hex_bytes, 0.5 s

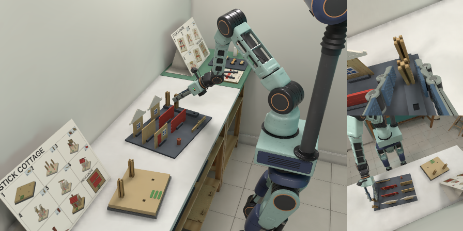R 26 925 1683, -66 64 39, 51 0 86, 39. Base. Camera 1023, 0 53 85, 100 0 0

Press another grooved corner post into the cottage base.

8037FF806800800800FE2800800800
